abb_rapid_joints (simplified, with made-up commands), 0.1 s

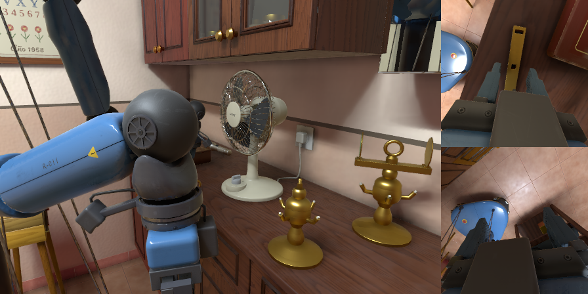R joints 24 -5 119 -2 -108 -26, 384 -355 114, 8 -7 -99, 3 -100 7, 94. L joints 30 7 91 -20 -100 94, 378 477 46, -21 27 -94, 79 61 0, 45. Torso joints 802. Base. Camera 392 -633 389, 12 96 -25, 99 -12 0
T_ROB_R: MoveAbsJ [23.6,-4.7,118.7,-1.8,-108.4,-26.1], v10, fine, tool0;
T_ROB_R: g_MoveTo 94.0;
T_ROB_L: MoveAbsJ [30.2,6.5,91.3,-20.1,-99.6,94.4], v10, fine, tool0;
T_ROB_L: g_MoveTo 45.4;
Set_torso [801.8];
Set_base [0.0,0.0,0.0];

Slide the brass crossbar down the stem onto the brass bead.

T_ROB_L: MoveAbsJ [30.6,6.6,91.0,-20.1,-99.2,94.9], v40, fine, tool0;
Set_base [0.0,-0.2,0.0];
